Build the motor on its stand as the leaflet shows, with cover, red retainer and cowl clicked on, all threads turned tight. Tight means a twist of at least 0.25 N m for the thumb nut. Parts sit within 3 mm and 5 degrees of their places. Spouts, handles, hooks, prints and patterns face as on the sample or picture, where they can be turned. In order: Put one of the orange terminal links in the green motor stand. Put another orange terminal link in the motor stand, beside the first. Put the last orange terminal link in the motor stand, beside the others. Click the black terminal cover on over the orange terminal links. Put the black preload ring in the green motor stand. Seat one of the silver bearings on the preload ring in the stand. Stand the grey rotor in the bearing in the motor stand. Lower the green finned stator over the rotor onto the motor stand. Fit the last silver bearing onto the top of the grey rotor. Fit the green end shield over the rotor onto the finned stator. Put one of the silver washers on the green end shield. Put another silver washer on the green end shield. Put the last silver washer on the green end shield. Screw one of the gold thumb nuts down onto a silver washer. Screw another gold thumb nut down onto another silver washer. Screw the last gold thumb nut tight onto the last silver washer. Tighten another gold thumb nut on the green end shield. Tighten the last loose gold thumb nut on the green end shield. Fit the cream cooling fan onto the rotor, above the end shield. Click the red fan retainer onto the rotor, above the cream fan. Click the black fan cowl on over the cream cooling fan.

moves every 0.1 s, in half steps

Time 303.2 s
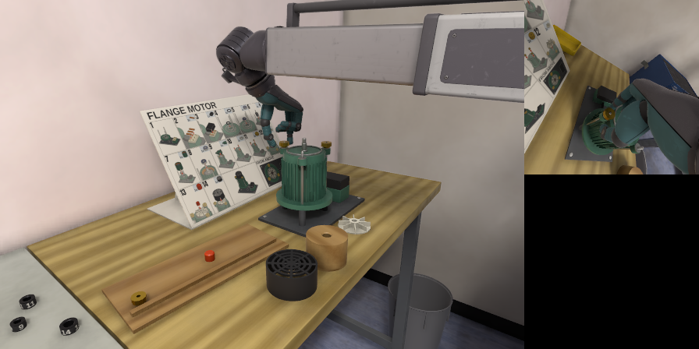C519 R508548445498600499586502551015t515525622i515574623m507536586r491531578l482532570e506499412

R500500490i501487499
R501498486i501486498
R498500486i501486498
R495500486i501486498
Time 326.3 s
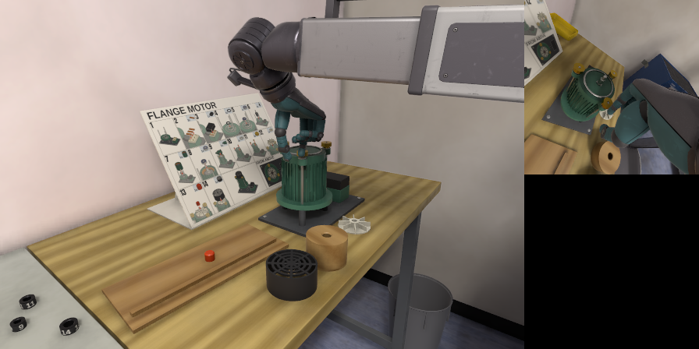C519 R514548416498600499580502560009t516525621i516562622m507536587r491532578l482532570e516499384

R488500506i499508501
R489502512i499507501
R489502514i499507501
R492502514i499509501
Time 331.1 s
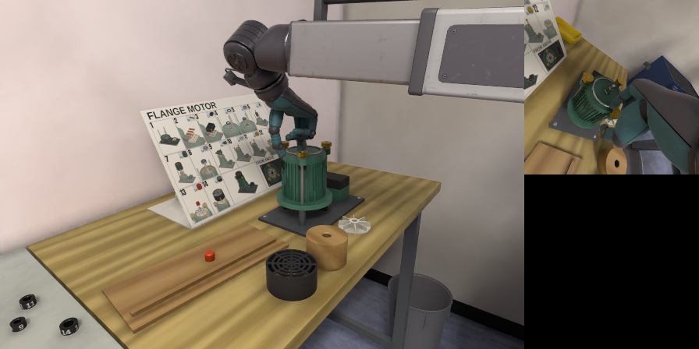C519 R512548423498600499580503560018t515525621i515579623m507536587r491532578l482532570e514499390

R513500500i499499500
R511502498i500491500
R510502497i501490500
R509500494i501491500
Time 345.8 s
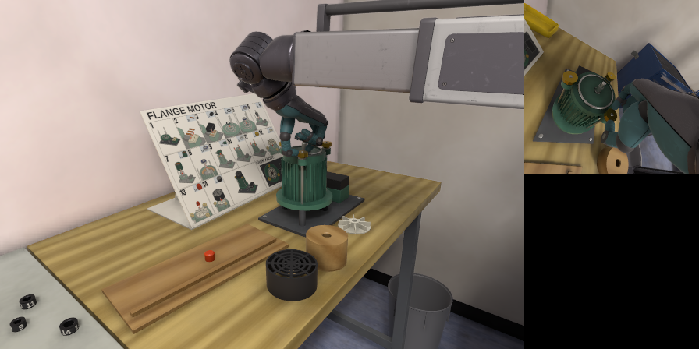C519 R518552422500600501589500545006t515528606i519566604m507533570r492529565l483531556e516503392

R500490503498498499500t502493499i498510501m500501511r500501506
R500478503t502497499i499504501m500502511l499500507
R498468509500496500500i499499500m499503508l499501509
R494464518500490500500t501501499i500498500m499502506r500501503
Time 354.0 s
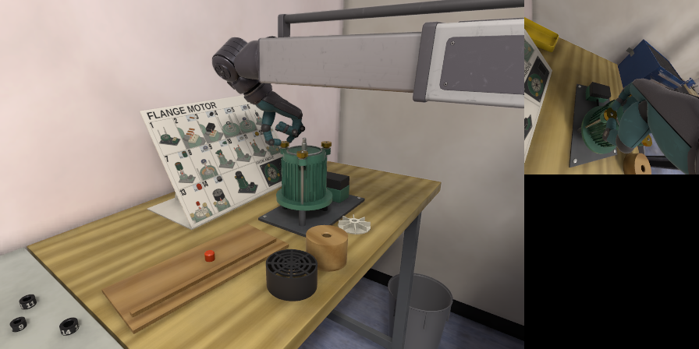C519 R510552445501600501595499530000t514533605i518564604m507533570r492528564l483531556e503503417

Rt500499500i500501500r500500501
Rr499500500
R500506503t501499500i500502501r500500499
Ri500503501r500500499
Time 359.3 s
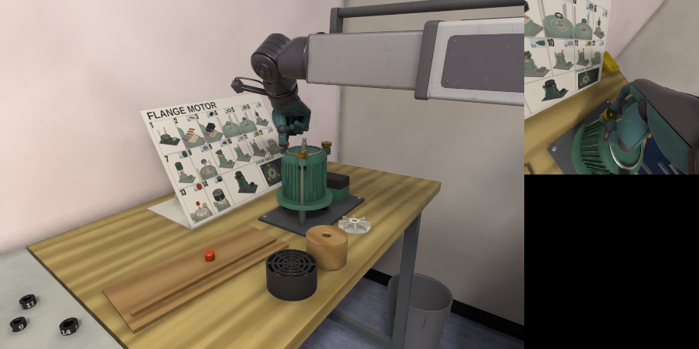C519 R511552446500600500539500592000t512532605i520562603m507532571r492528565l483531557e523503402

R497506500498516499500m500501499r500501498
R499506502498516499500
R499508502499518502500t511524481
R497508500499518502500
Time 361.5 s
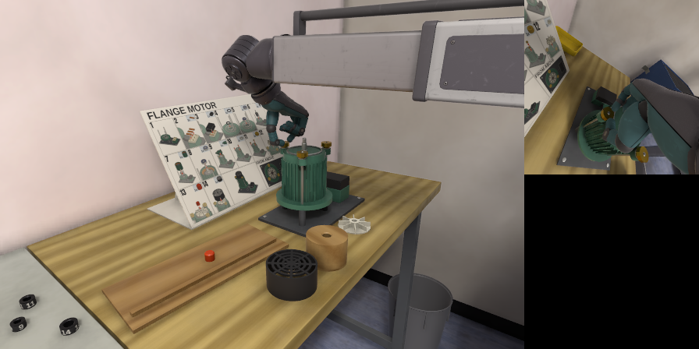C519 R511551444501600501583498556000t515533607i519561603m507533570r492528564l483531556e509503410

hold
Rt509525477i503484493l500500501
R498502506499502502500t506515491i502492497r500500499
R497504508t500499500i500500499r501500500l501500500
R496504509498502503500i500501500r501500500l501500500
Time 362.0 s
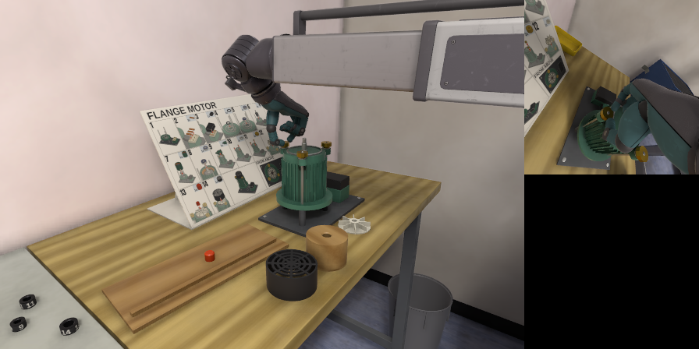C519 R511551444501600501583498556000t514533607i519562603m507533570r492528564l483531556e509503410

Rt500499500i499501500r499500500
Rt501499500i500502501r499500500
Rt501498500i499503501
Rt502494499i499507501m500500502r500500501l500500502
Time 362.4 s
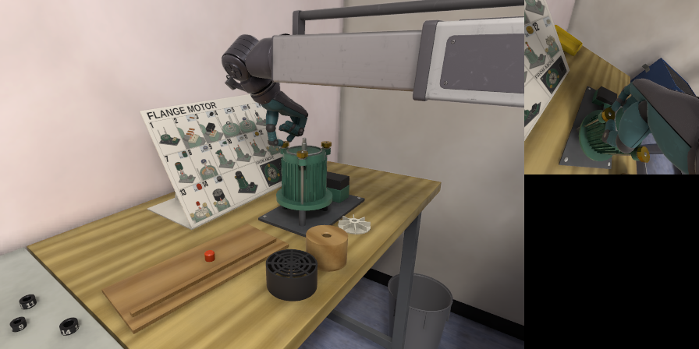C519 R511551445500600500583500555002t514531607i519563603m507533570r492528564l483531556e509502411

R500502503t502490499i498511501m500500506r500500505l500499505
R500490500500498500500t503493498i499508501m500501505r499502509l500500509
R502478501t502498498i500502501m500502511r499501506
R507468500500496500500m500503510r500501503l500502507
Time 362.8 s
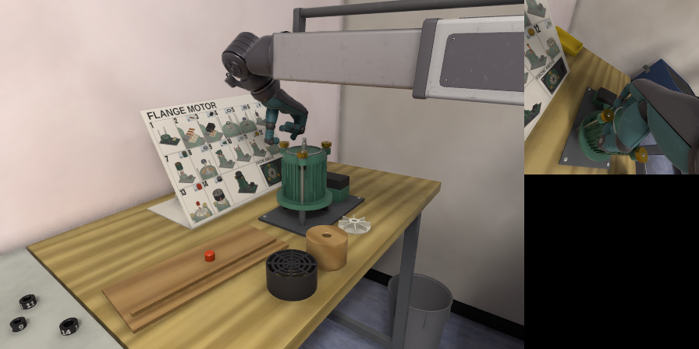C519 R511549445500600500583500556016t517522605i517573605m507533577r492529572l483531564e509501411

R517466500500490500500t500502499m499503508r500501503l500501505
R535476497500482500500m499502504r500501503l500501505
R550490493500474500500r500501503l500501502
R559496492499468502500m500500502l500501502
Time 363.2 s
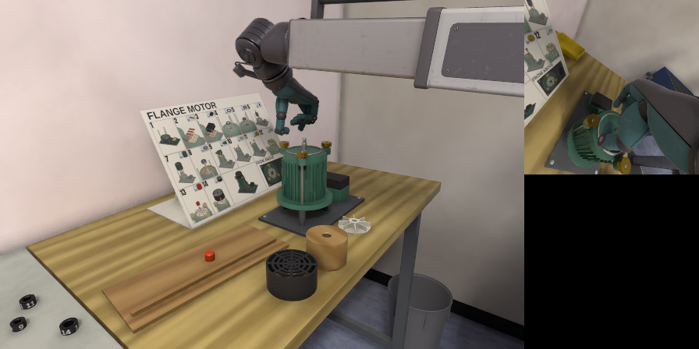C519 R517544444500600500576500566015t517524604i517571605m506536586r492531577l482532569e518497407

R562498494499466502500l500501502
R562500494500468500500
R558502493500470500500
R546502495500474500500
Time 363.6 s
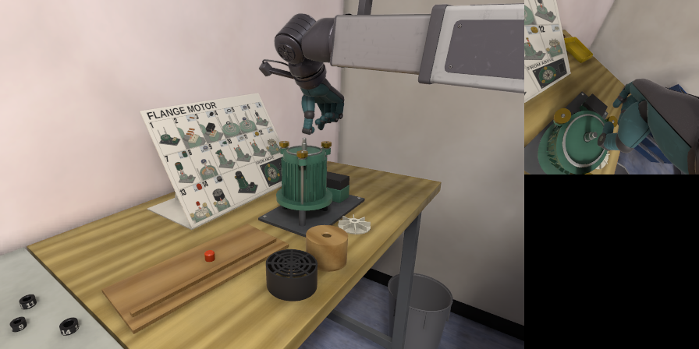C519 R530544443500600499558501582014t517525604i518571605m506536587r492531578l482532570e536496401

R531502496500476500500
R516500499502450501500
R504500501502418501500
R502500501500402500500
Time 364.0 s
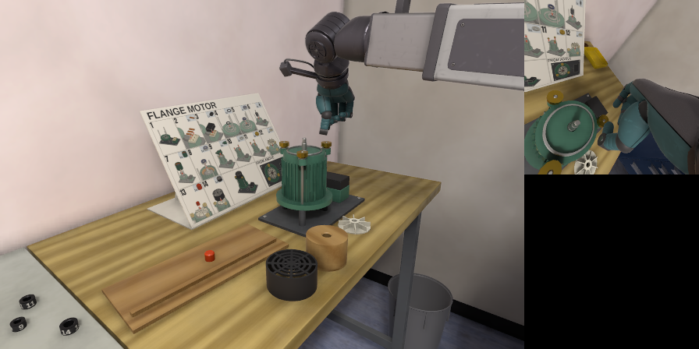C519 R535544442500600499524501597014t517525604i518571605m506536587r492531578l482532570e549497396

R499500502502400501500
R499500502500398503500
R499500502500398503500
R500500503500398503500
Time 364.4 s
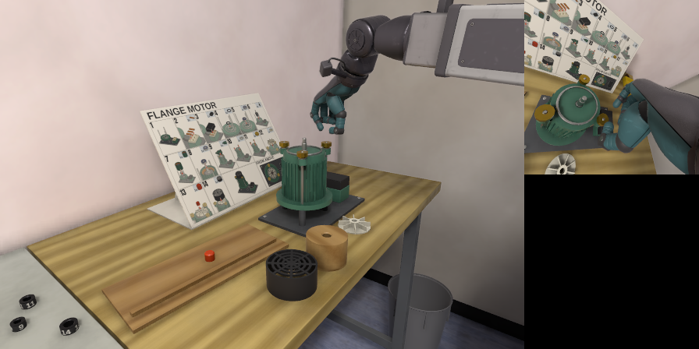C519 R535544442500600499453501588014t517524604i518571605m506536587r492531578l482532570e565497399

R498500503500398503500
R498498503500398503500
R498498503500398503500
R499500502498398503500
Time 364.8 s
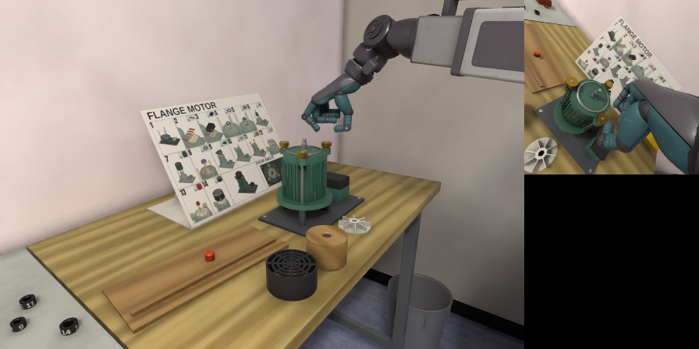C519 R535544442500600501406500533014t517524604i518571605m506536587r492531578l482532570e574497414

R499500502498404503500
R498500503499438502500
R498500503497476500500
hold
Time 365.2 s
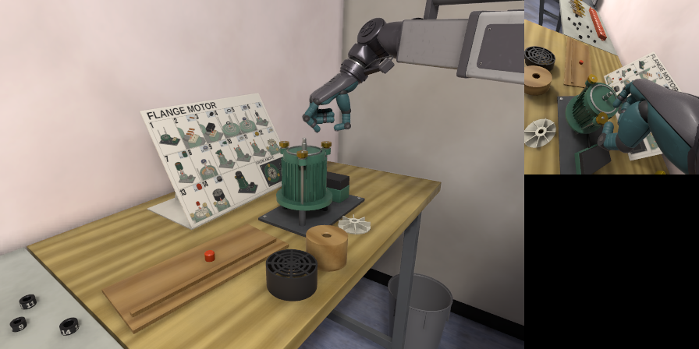C519 R535544442499600500401499488014t517524604i518571605m506536587r492531578l482532570e573497427

hold
R498510499
R498520499
R497532500500498497500
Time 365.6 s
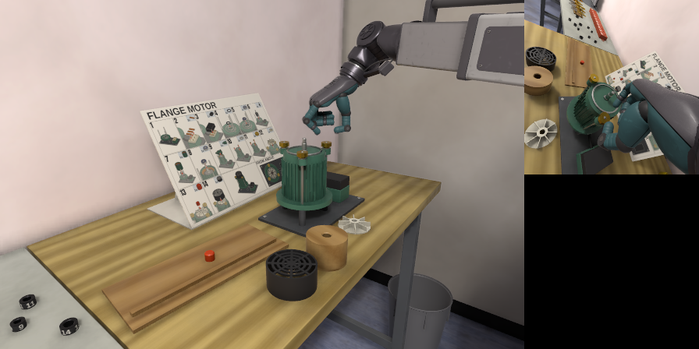C519 R535546442499600499401499488014t517524604i518571605m506536587r492531578l482532570e573499427

R498536503
R499530502
R500518500
hold
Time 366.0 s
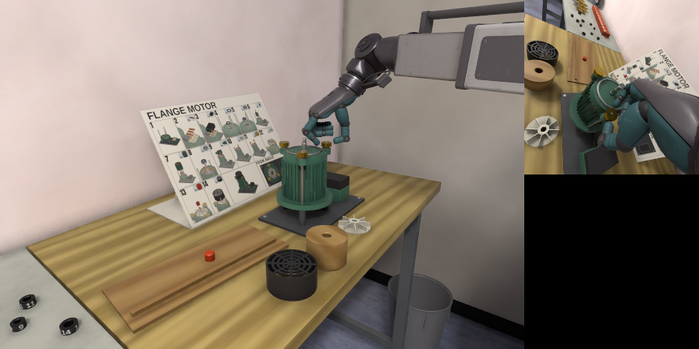C519 R534552442500600499401500487014t517524604i518571605m506536587r492531578l482532570e572503427

R499502502
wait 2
Rt501502500i500498500
Rt500505500i500495500
Rt500505500
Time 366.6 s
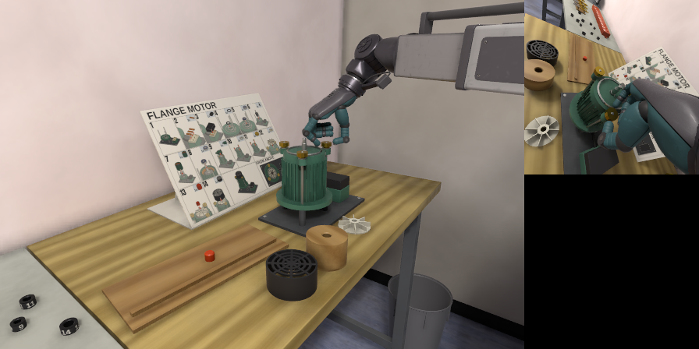C519 R534552442500600499401500487011t517526604i518569605m506536587r492531578l482532570e572503427

Ri500495500
Ri501495499
Rt500501500i500500499
Ri500501500
Rt501507497i502490496m500500498r500500498l501500499
Rt502516492i504480489m500498496r500499496l501499496
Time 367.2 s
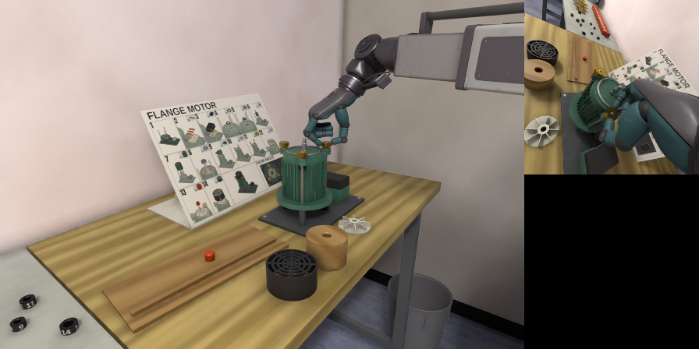C519 R534552442500600499401500487006t517530604i518567605m506536587r492531578l482532570e572503427

Rt503522488i505476483m500498496l502499496
R500500500500504500500m500498496r500499496l502499496
R500500500500530500500t503524486i505476483m500498496r500499496l502500496
R500502500500558500500m500499496r500499496l501499496
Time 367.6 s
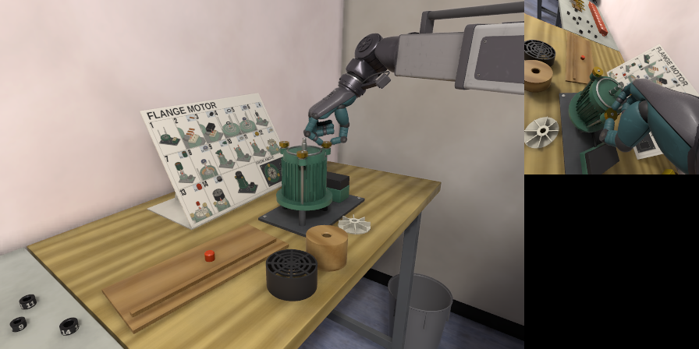C519 R534552442501600499400501496002t517531605i519562603m506533581r492530573l483531564e573503425

R501504498500572500500t503525483i504479486m501499496r500499496l501499496
R501506498500574500500m501499496r500499496l500499496
R501506498500574500500m500499496r500499496
R500506497501572498500i504479486m500499496r500499496l500500498
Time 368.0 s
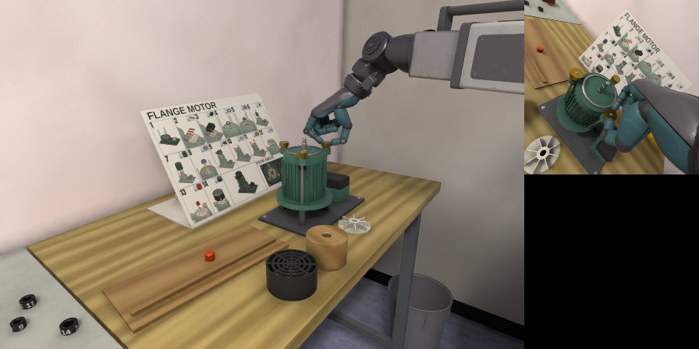C519 R535552442500600499411501546001t517531605i519562603m507532576r492529568l483530559e573503411

R500506497501564498500m500500496r500500496l500501498
R500506497503554500500
R498506499501550498500
R498506499501550498500t503524482m500501497r499500497
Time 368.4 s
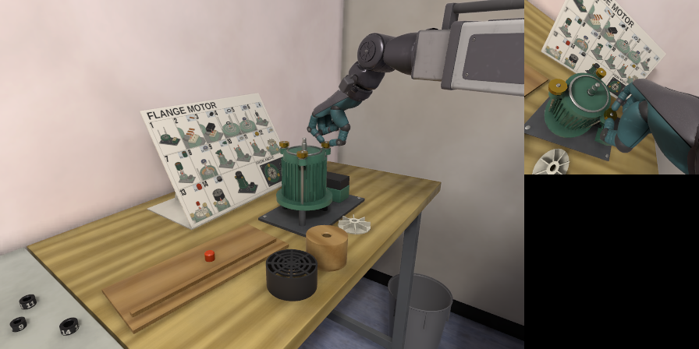C519 R535552442500600499438501578001t517531606i519562603m507532572r492529565l483531557e569503402

R498506499500550500500
R497506498500548500500
R497506498501548498500
R497506498500550497500
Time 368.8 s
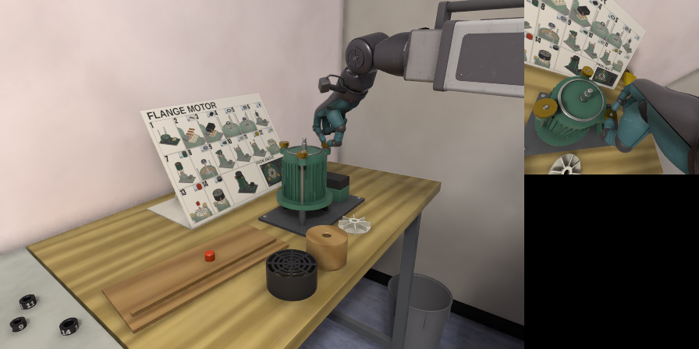C519 R535552441500600500469500595001t517532606i519563604m507533570r492528564l483531556e562503397

R496506499498550499500
R496506499498550499500
R496506499501550498500t504524481i504479487
R496506499501550498500
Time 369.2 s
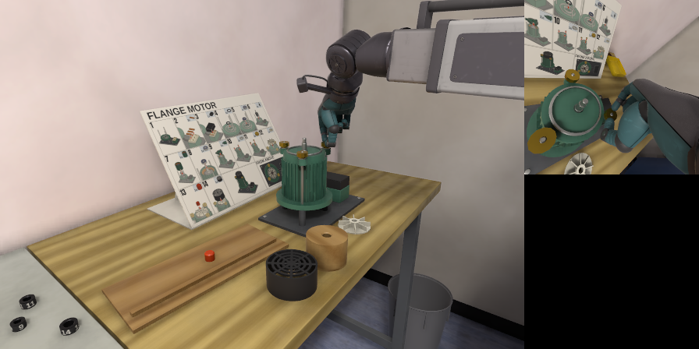C519 R535552441500600500505500600001t517532606i519563604m507533570r492528564l483531556e554503395

R496506499498550499500
R496506499498550499500
R496508499498550499500
R496508499498550499500
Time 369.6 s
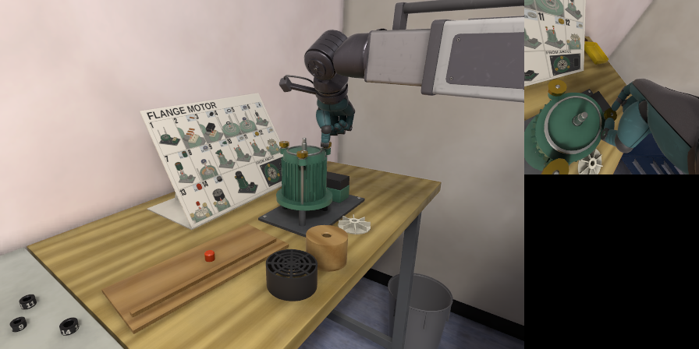C519 R535552441500600500535500594001t517532606i519563604m507533570r492528564l483531556e545503396

R494508501498550499500
R496508502498546499500t505524480
R497508500498530499500
hold
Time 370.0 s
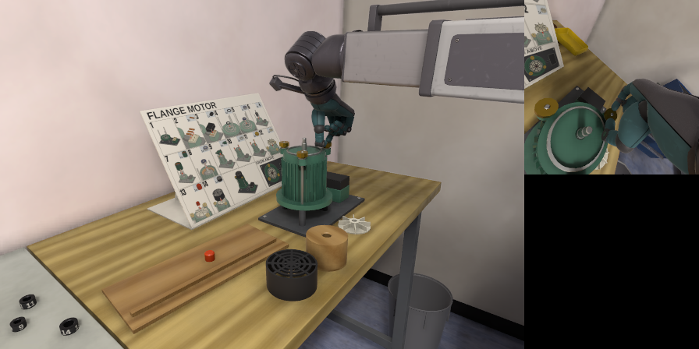C519 R534552441500600500564500577001t515532606i519563604m507533570r492528564l483531556e537503400

hold
R499502502500500500500
Rt506524479i504479488
hold
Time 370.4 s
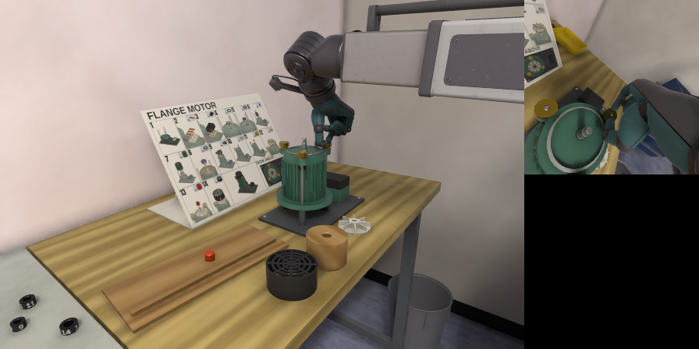C519 R534552441501600500564499577001t515532606i519563604m507533570r492528564l483531556e537503400

R499502502
R499500502500500500500
hold
hold
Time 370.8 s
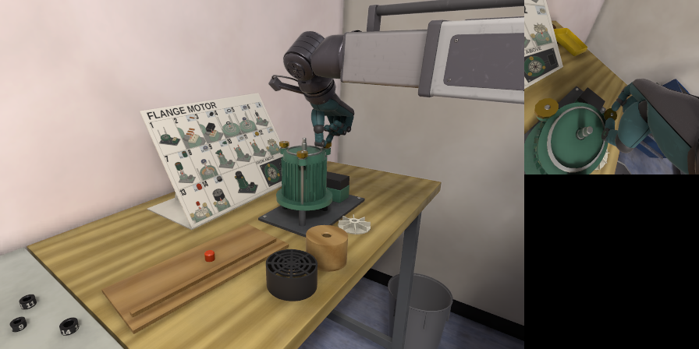C519 R534551441501600501564499577000t516533606i518563605m507533570r492528564l483531556e537503400

hold
Rt506524479i504480489
R499504502499504502500t504514492i502490496r500500499
R499508502497506500500t500499500i499500500r499500500l499500500
Ri500501500r499500500l499500500
Rt500499500i499501500r500500499l501500500
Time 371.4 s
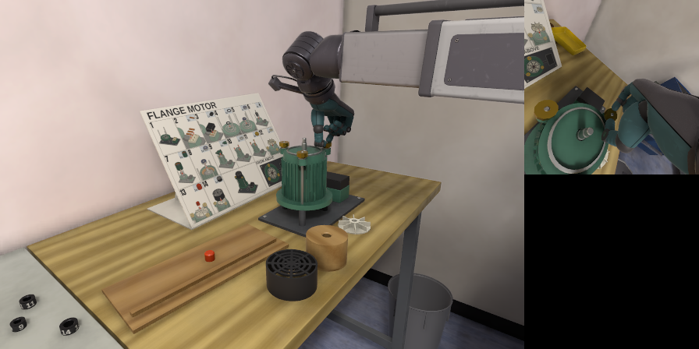C519 R534552441501600500565500576002t515531606i518564604m507533570r491528564l482531556e537503400

Rt501499500i500502501r501500500l501500500
Rt501498500
Rt501494501i499506502m500500502r500500501l500500502
R499504502499498502500t501491499i498509502m500501508r500500505l500500507
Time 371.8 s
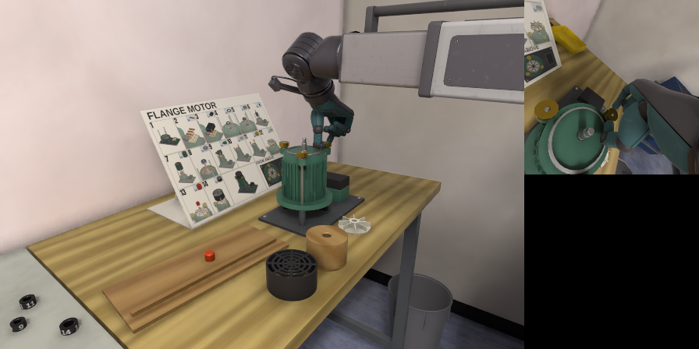C519 R534552441500600500565500576009t516527607i518568605m507533571r492528565l482531557e537503400

R500498503500492500500t501495498i498509501m499501511r499502509l500500505
R502490504500488500500t501499498i500503500m499502511l500501506
R502486507502484501500i500498500m500503508r500501505
R502488507502478501500m500502505r500501505l500501508
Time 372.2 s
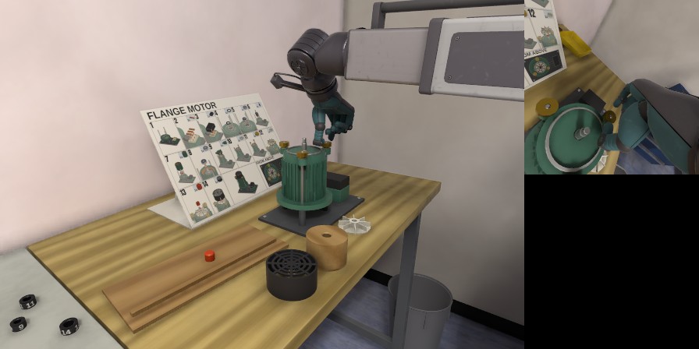C519 R535550442500600500558500582015t517524604i517572606m507535584r492530574l482532564e539502400

R500492503500454500500m500501503r500501504l500501506
R499498502500426500500m500501502l500501505
R500500500500412500500
R502500501500410500500
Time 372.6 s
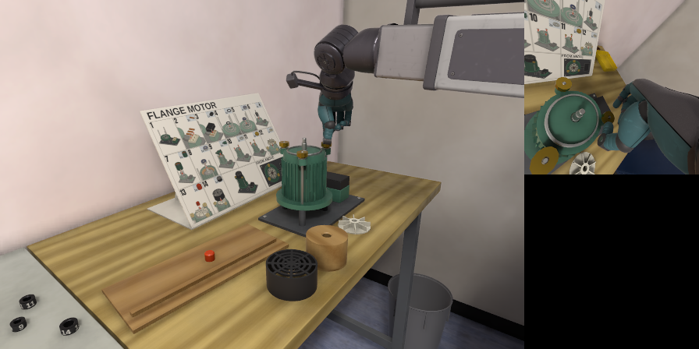C519 R535549442501600500509500600015t517524604i517571606m507536586r491531578l482532570e550501396

R499500502500408503500
R499500502500408503500
R502500501500410503500
R500500503500410503500
